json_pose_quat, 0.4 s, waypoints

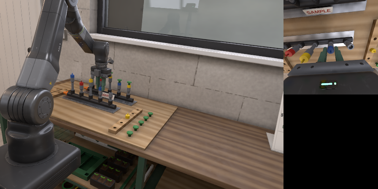R 573 73 129, 0 0 -100, -1 -100 0, 25. Base. Camera -348 -562 508, 87 36 -34, 41 -91 10
{"arm": {"position": [0.573, 0.073, 0.129], "rotation": [0.000, -1.000, 0.003, 0.000], "gripper": 0.025}, "base": [0.000, 0.000, 0.000]}

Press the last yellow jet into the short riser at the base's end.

{"arm": {"position": [0.573, 0.073, 0.132], "rotation": [0.000, -1.000, 0.003, 0.003], "gripper": 0.032}}
